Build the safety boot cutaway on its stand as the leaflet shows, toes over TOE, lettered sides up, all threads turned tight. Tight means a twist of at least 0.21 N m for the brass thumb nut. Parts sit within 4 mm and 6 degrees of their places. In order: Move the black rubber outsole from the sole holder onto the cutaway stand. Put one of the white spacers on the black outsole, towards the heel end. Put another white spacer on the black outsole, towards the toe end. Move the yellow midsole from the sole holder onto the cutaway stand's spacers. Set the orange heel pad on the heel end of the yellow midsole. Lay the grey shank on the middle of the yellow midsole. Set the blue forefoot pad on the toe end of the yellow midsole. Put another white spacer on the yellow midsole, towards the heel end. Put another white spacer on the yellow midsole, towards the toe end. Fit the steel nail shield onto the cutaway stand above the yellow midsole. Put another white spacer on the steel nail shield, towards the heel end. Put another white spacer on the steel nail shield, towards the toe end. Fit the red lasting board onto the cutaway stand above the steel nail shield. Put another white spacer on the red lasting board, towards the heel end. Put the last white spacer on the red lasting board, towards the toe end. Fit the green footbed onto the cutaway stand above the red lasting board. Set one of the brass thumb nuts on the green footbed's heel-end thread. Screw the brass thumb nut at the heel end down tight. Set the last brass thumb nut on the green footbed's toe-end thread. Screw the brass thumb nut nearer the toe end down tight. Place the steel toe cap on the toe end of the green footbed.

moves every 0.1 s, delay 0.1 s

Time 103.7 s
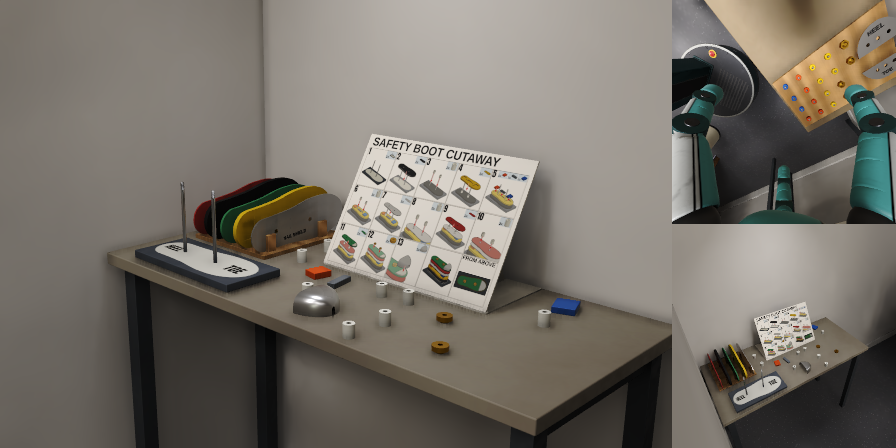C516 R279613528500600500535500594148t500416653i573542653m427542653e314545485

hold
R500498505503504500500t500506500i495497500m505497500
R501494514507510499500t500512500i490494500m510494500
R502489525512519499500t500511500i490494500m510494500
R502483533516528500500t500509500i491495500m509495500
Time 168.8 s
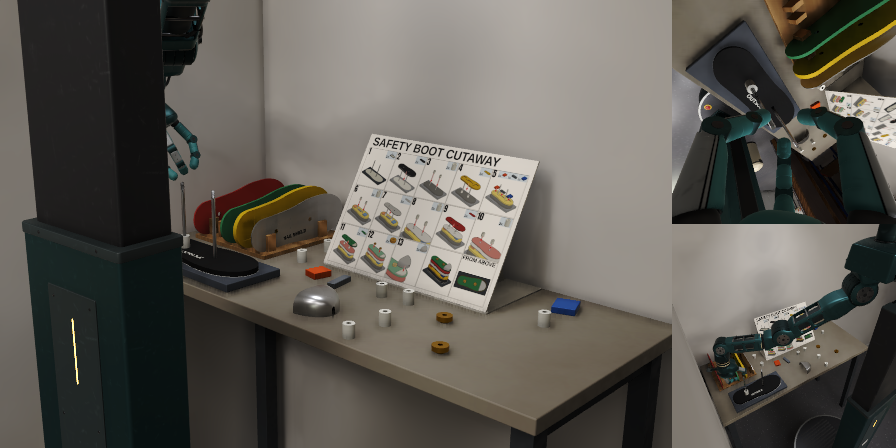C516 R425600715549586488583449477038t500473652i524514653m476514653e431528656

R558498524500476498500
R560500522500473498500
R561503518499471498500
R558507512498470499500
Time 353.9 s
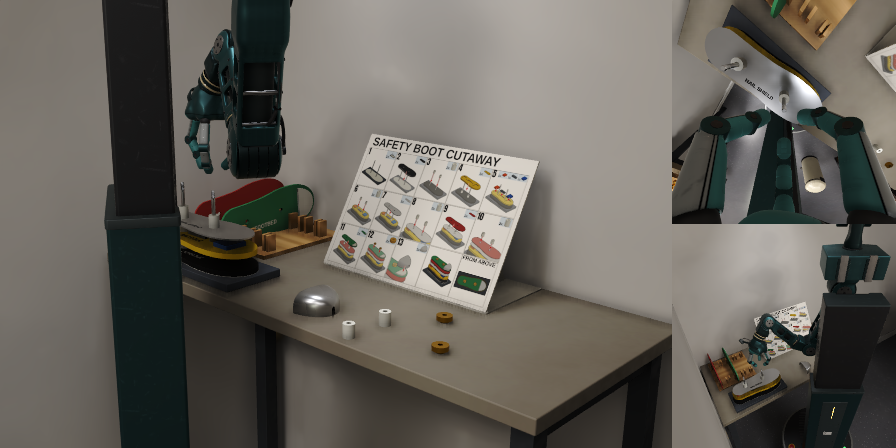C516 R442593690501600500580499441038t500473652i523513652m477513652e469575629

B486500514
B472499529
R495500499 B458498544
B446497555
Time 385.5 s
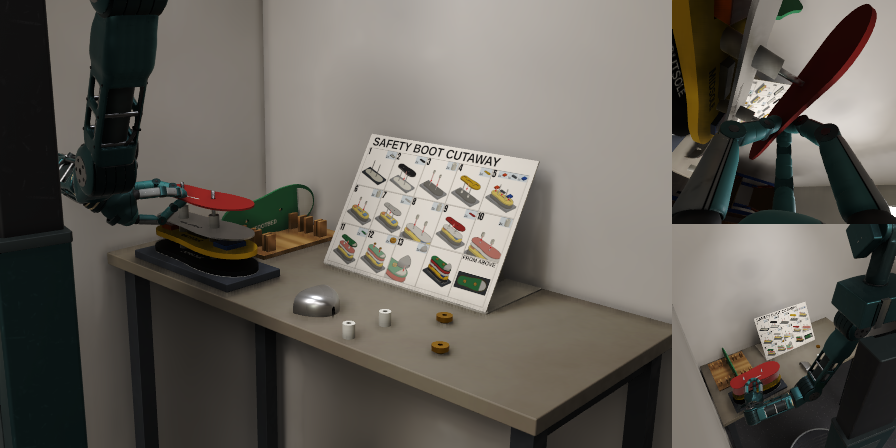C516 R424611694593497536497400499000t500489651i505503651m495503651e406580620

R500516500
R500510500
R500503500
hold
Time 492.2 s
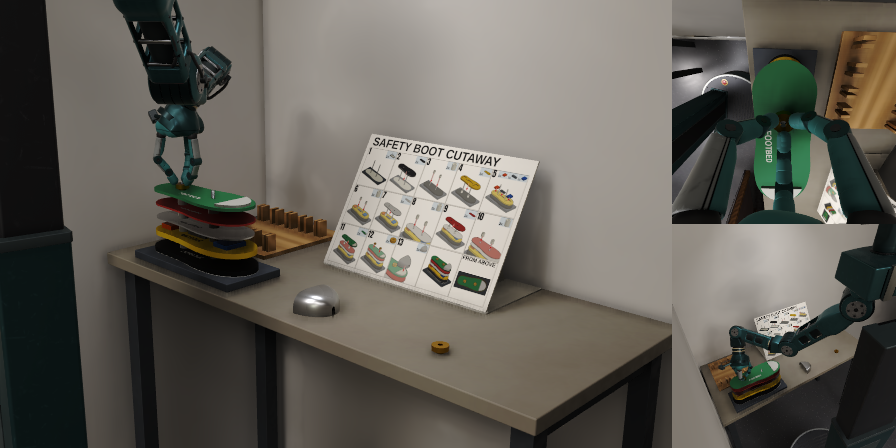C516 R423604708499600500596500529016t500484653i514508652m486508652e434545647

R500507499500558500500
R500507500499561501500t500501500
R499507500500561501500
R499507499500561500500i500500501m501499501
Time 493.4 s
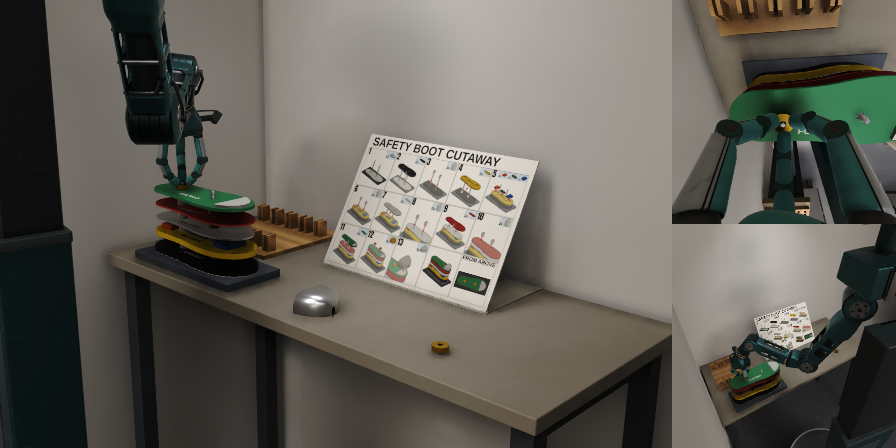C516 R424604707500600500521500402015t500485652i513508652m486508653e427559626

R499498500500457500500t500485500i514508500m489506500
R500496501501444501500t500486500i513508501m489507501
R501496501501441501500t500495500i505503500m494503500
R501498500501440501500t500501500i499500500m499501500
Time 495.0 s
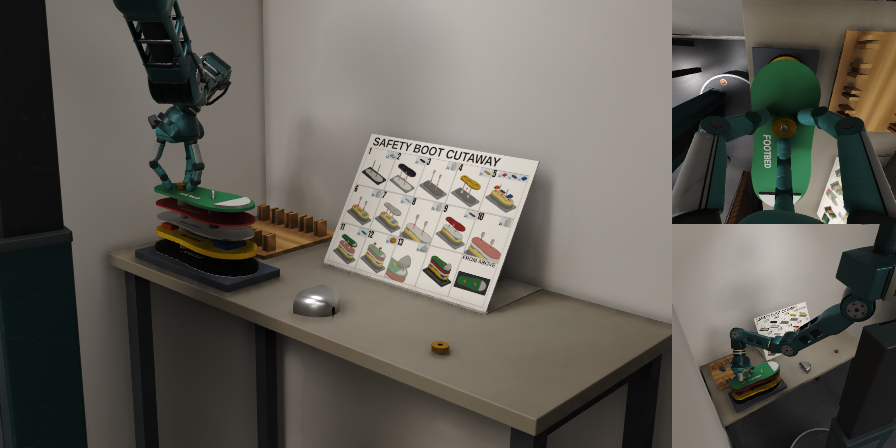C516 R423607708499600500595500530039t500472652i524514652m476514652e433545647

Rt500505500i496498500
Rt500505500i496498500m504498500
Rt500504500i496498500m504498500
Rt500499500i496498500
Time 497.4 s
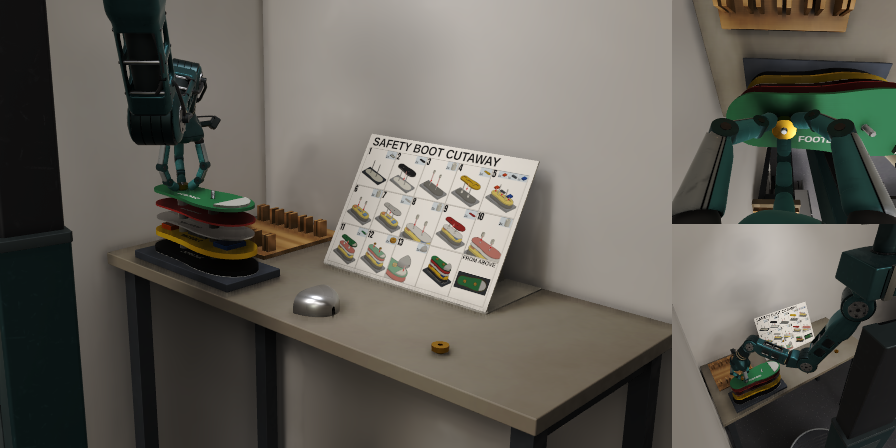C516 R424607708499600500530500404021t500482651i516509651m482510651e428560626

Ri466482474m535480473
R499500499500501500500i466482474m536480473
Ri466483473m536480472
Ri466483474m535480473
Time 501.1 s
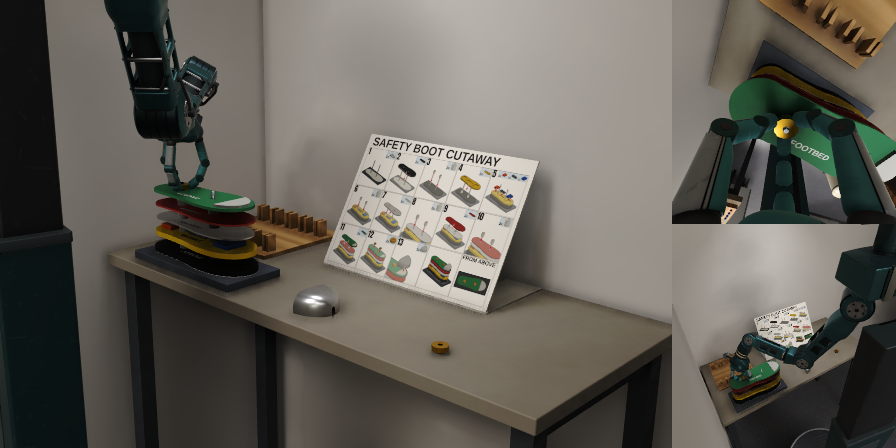C516 R423607708500600500567500425021t500483651i517510652m483510651e430558629

R500500498500531500500
R499501498500529500500
R498501498500522500500
R498500498500512500500t500525485i467482474m537479472
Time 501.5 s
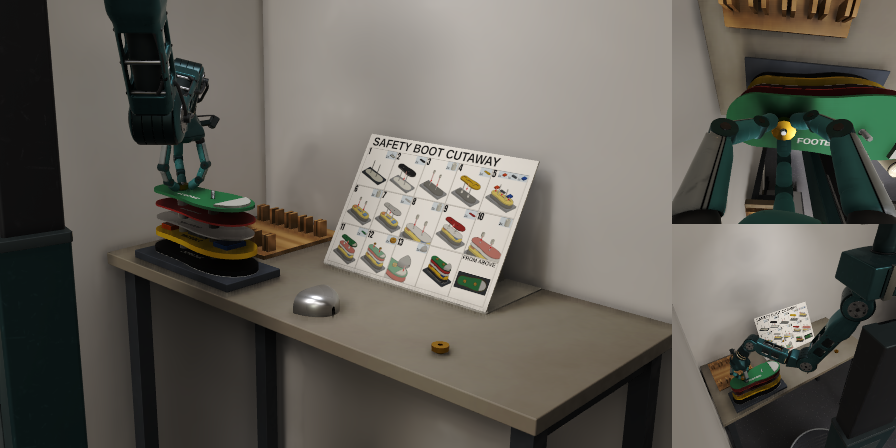C516 R424607708500600500530500405021t500483650i515508651m481511652e428560626

hold
Ri467482474m537479472
Ri467483474m537479472
Rt500513493i482490489m521488489
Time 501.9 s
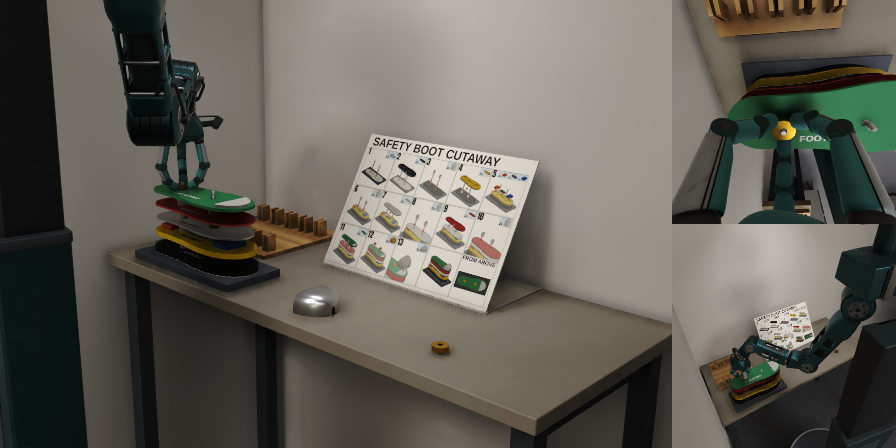C516 R424607708500600501521501402021t500483650i515509651m481511652e427560625

Rt500501500i499500500m501500500
Rt500499500i501500500m499500500
Rt500499500i501500500m499501500
Rt500499499i500500499
R498501499t500498499i501500499m498501500
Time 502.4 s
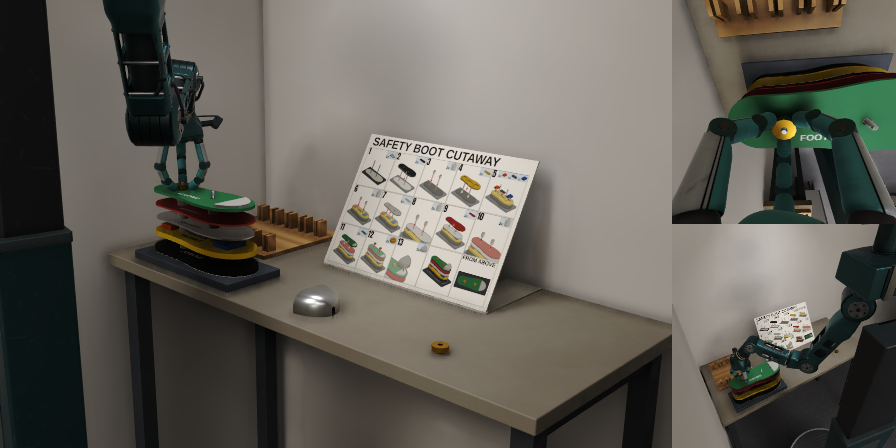C516 R424607708500600501521501402026t500481651i517510652m479512652e427560625

Rt500490500i508505499m492504500
Rt500488501i510506500m490506500
Rt500492502i509505501m490506501
Ri504502501m493504501
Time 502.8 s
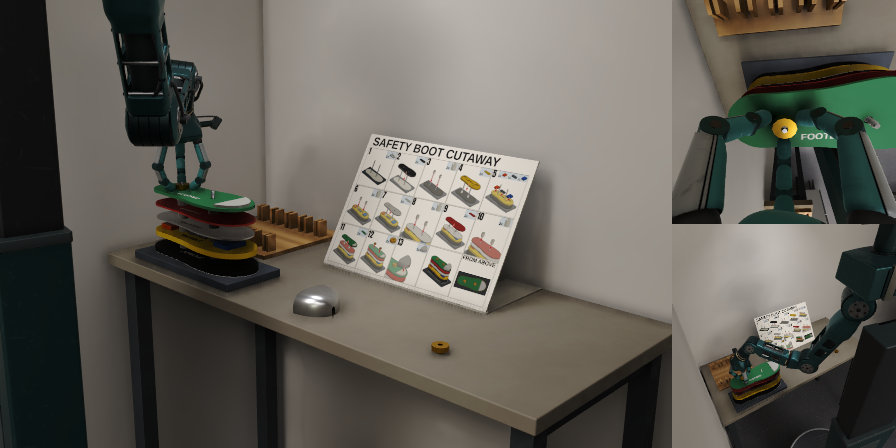C516 R423607708500600501520501402040t500472651i524514651m475515652e427560625

Rm495503501
Ri500500501
R501496500m498501501
R501487500t500502499i498499500m502499500
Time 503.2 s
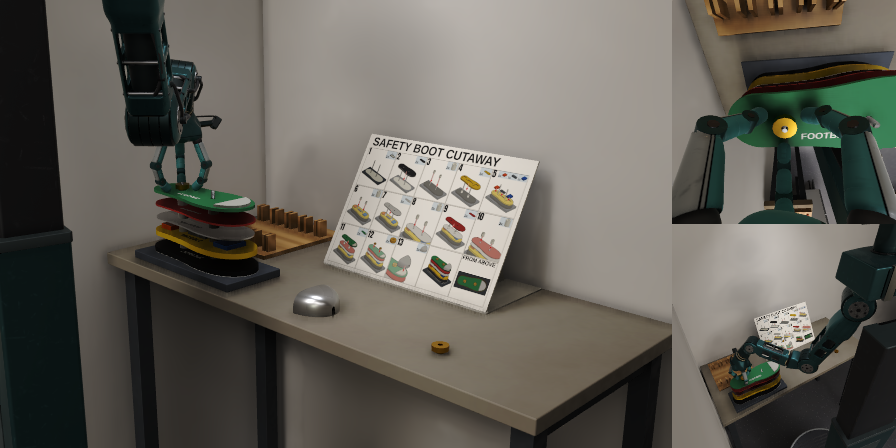C516 R423607708500600500520500402049t500469652i527516652m469518652e427560625

R503480499500501500500t500507498i492495497m510494497
R508479496499502500500t500511497i487492495m515491495
R518483491498504501500t500497501i502501501m502499501
R531487486497507501500
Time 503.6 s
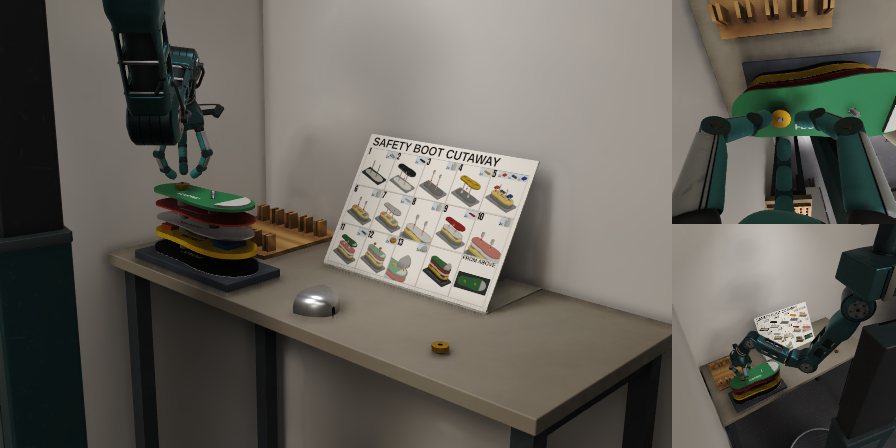C516 R425600707500600500518500402029t500477650i518511649m479512649e428560626

R542493479496510502500
R550497473496513502500
R554501468496514502500
R554504466495514501500
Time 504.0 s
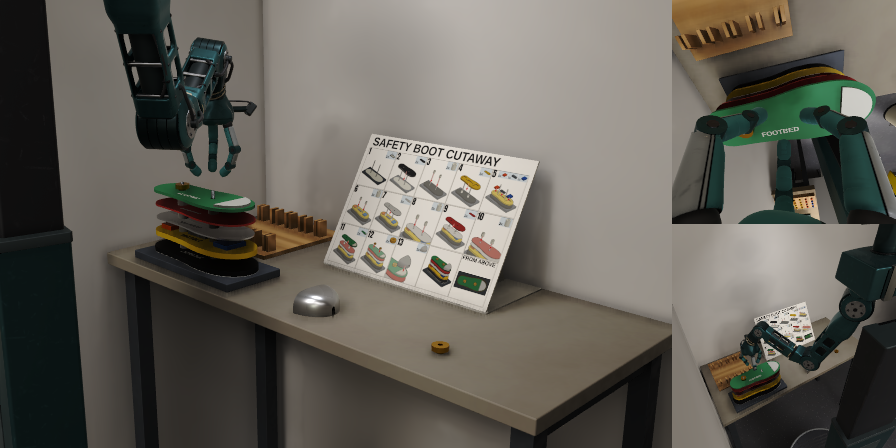C516 R440597699497600496506496400045t500469652i526515652m474515653e433561623

R552507464495514501500
R551509463496515501500
R549511461496516502500
R548512460496516502500
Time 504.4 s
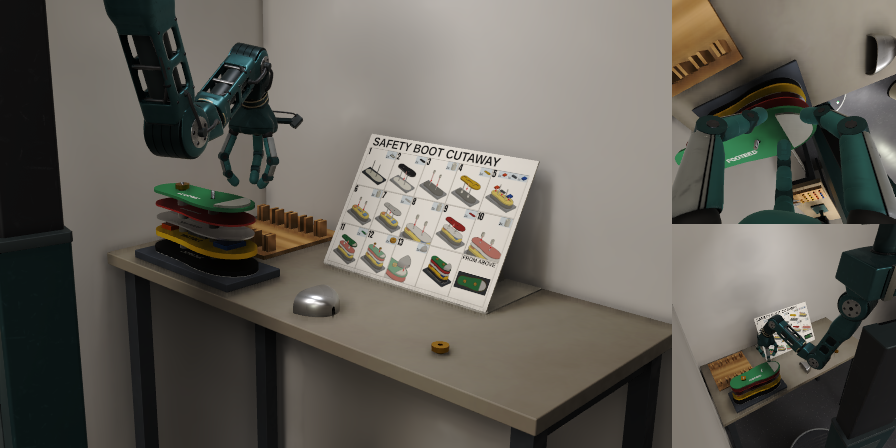C516 R464600682492599491483490402045t500469653i527515653m474515653e439563615

R546513458497517501500
R545515457497517501500
R544516456497517500500
R543517456498517500500
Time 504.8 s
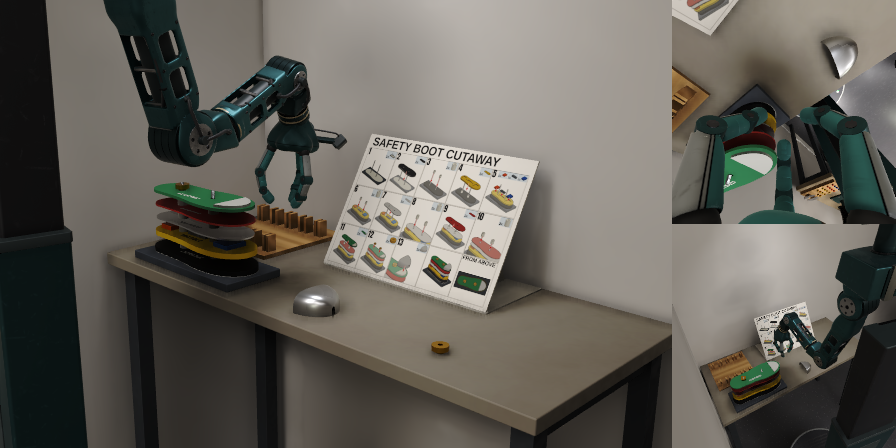C516 R483606665487599489460485410045t500469653i527515653m474515653e442564608

R541518456498518500500
R540520455499518500500
R540520454499518499500
R540520454499518498500
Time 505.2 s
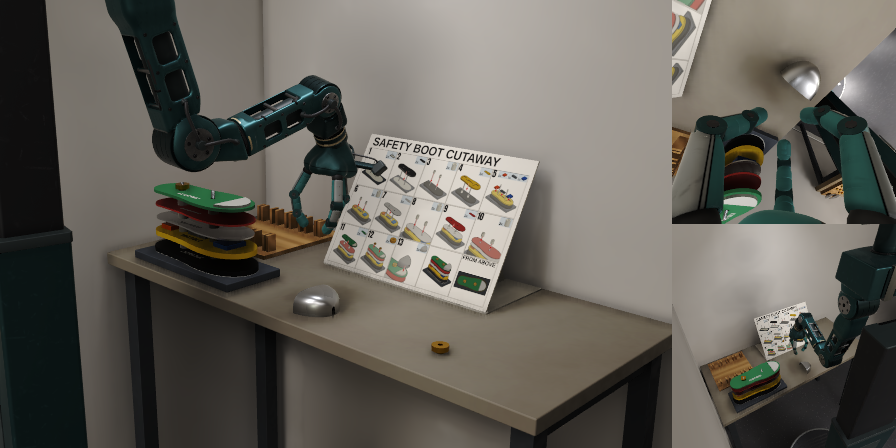C516 R500613647483598492439483423045t500469653i527515653m473515653e445565602

R539520454499518497500
R538520454499517497500
R538519453499517496500
R539518453500517496500
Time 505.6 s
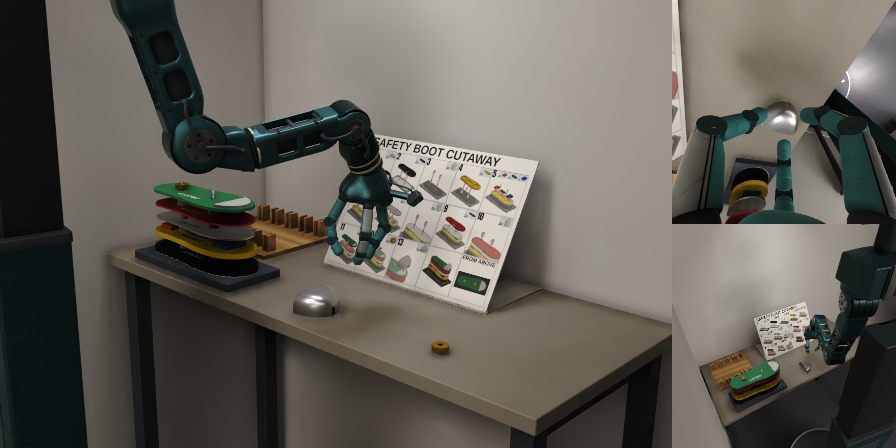C516 R516621628484599495421484441045t500469653i527515653m473515653e448565598

R538517452500517495500
R537516451500517495500
R536515451500516494500
R536514450500516493500
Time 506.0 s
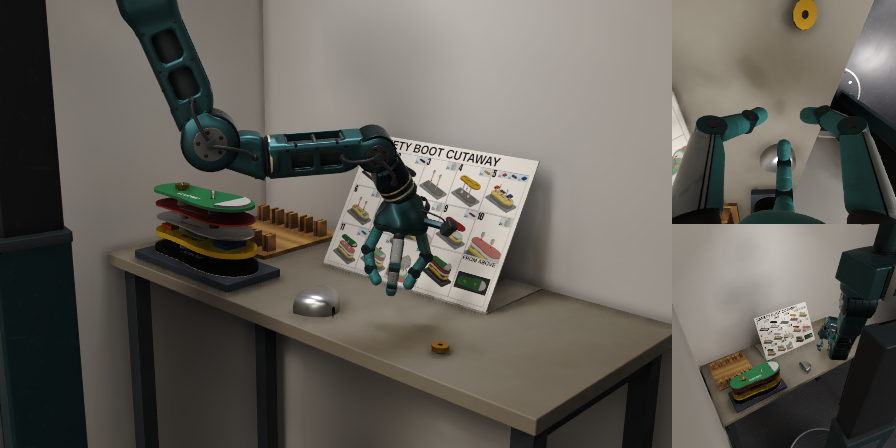C516 R529628610488599498410489459045t500469653i527515653m473515653e455563594

R534514452499515493500
R531514456499513494500
R524515467500510495500
R515514480500506496500
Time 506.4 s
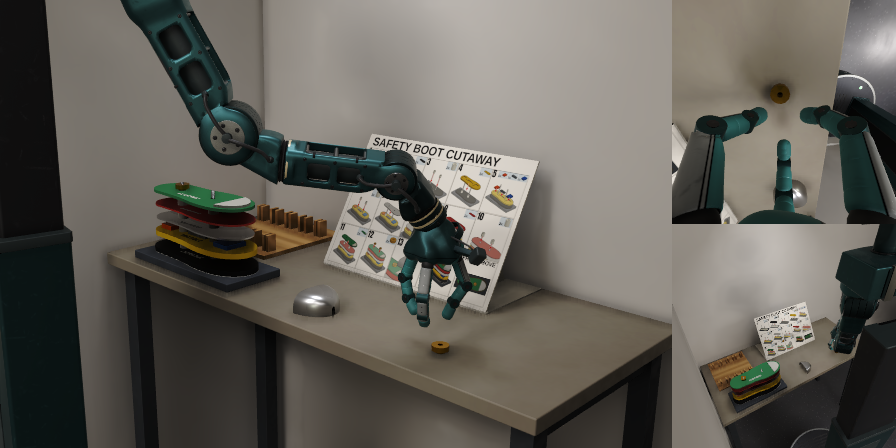C516 R543634591496600500402496479045t500469653i527515653m473515653e464559589

R507511491
R503506496
hold
hold
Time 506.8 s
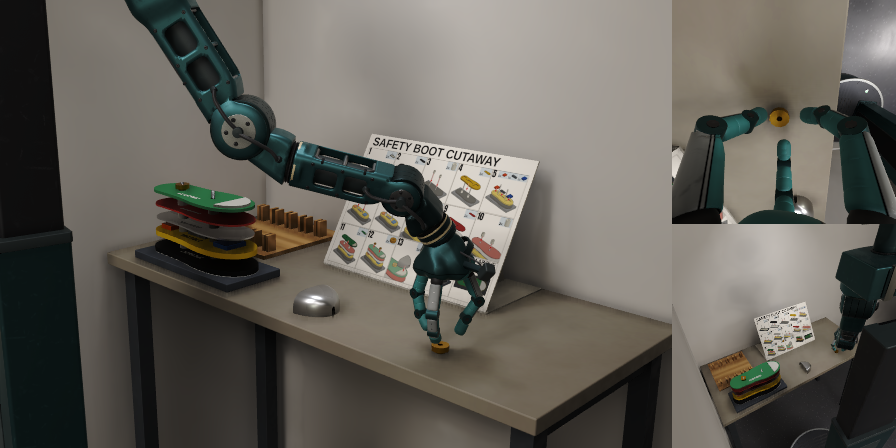C516 R548639585499600500401499484045t500469653i527515653m473515653e469557587

R500500501500501500500
hold
hold
R500500500
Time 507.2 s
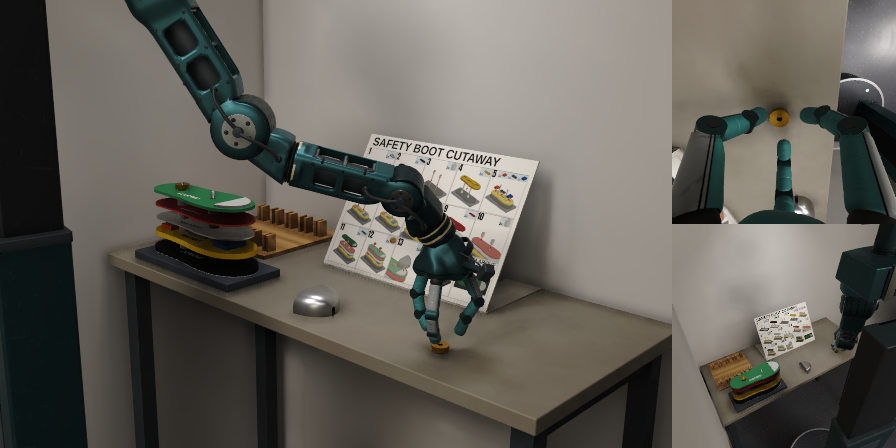C516 R548639585499600500401499485045t500469653i527515653m473515653e469557587

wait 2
R501505504500499499500
R501510507
R501514507
R501515503
R500514501
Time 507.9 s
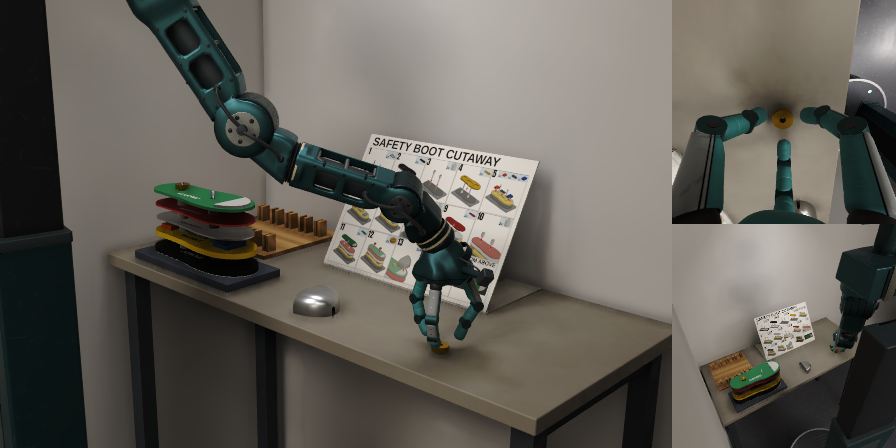C516 R548642587500600500401500484045t500469653i527515653m473515653e471556587

R500511500
hold
hold
R499501500
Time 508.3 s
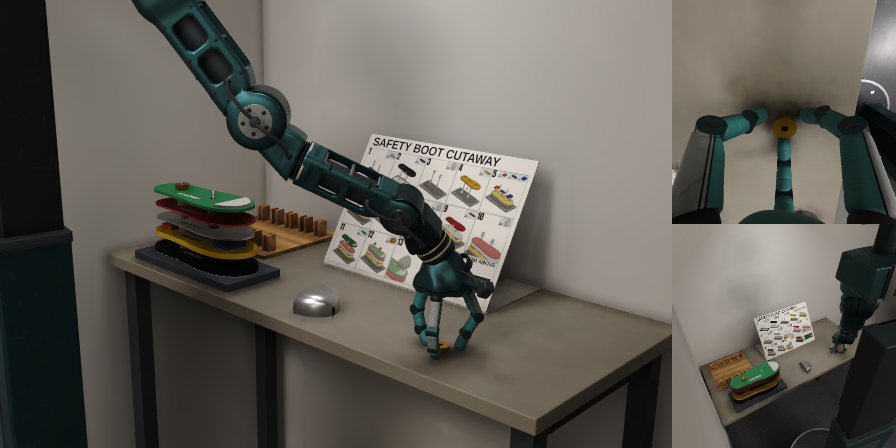C516 R548646587500600500401500485045t500469653i526515652m473515653e475553587

hold
Rt500503500i498499500m503499500
Rt500505500i496498500m505497500
Rt500505500
Rt500505500i496498500m505497500
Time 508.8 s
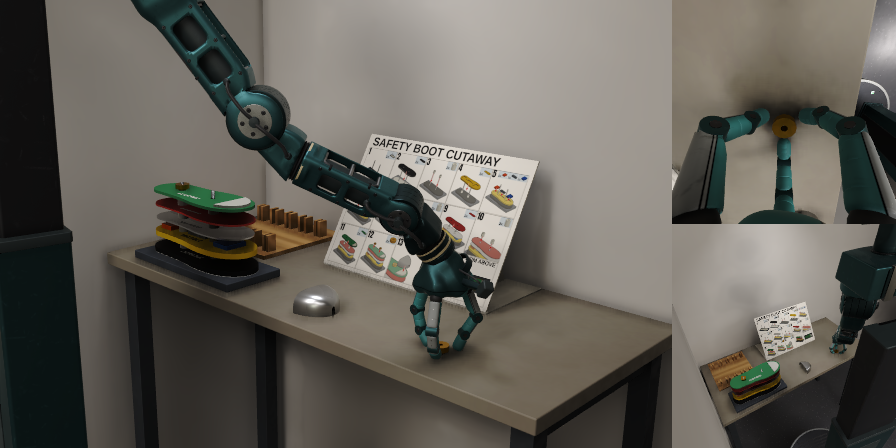C516 R548646587500600500401500484041t500471653i525515652m475514653e475553587

Rt500505500i496498500m505497500
Rt500505500i496498500
Rt500505500i496498500m505497500
Rt500505500i496498500m505497500
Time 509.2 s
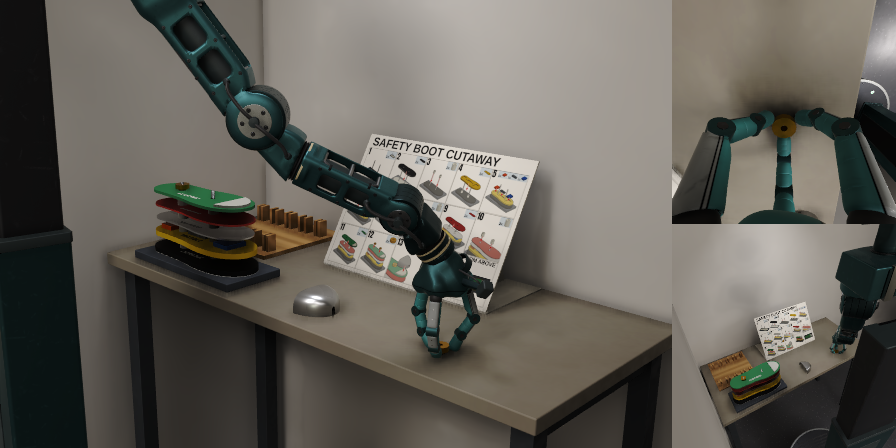C516 R548646587500600500401500484029t500478653i521512652m481511653e475553587

Rt500501500i496498500
Rt500504498i496498498m505497498
Rt500510495i488493494m512493493
Rt500516492i482489489m519489488
R501500500t500516492i480489489m521488488
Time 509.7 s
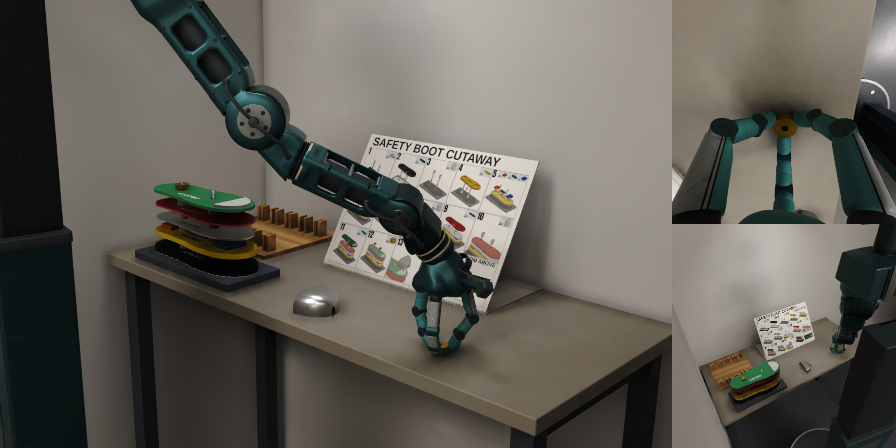C516 R548646587500600500401500484024t500480652i518511652m482510653e475553587

R501493500
R500485500
R499478501
R497475504500499500500
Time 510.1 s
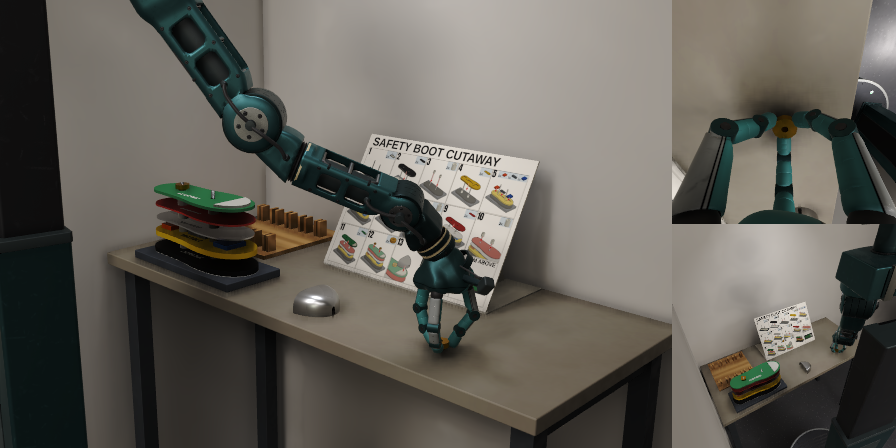C516 R548644587500600500401500484023t500481652i517510652m483510652e473555587

R494475514500496501500
R489479525500492501500
R483483539500487502500
R477486549500482503500
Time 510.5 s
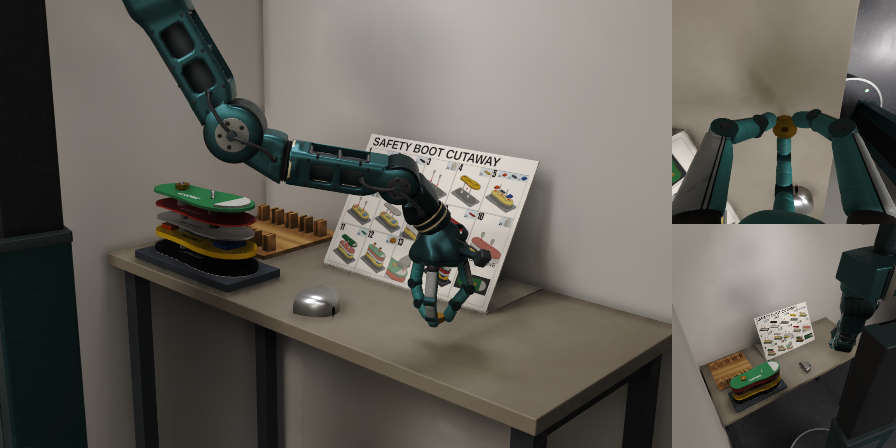C516 R547635591500600500402500481023t500481652i517510652m483510652e465559589

R473487554500479503500
R471489555501478503500
R469489555501477503500
R469488554501477503500
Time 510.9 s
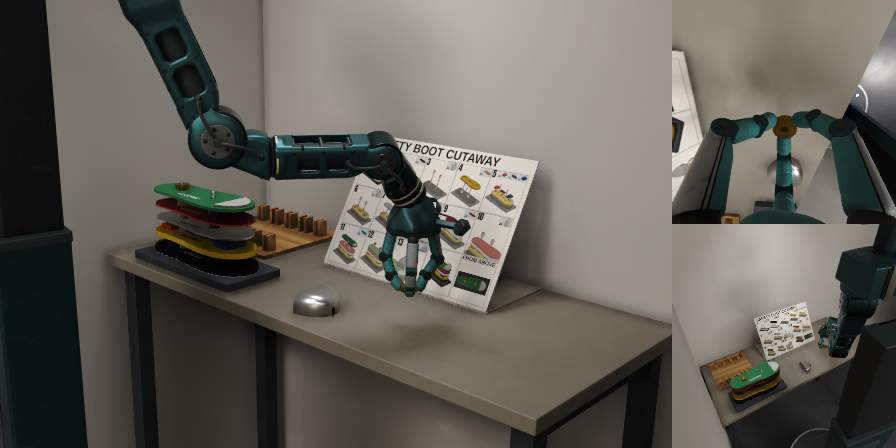C516 R535629613496600499412496453023t500481652i517510652m483510652e457562595

R467487552501476503500
R465486551501475502500
R463485550501474502500
R461484548502474502500
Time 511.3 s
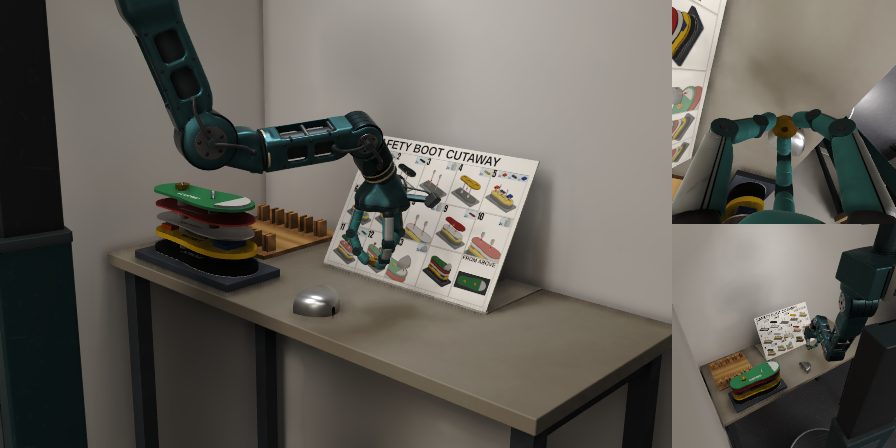C516 R524624632494600498429494429023t500481652i517510652m483510652e452564599

R460483546502474502500
R458482544502474501500
R456481542501473501500
R455480539501472501500
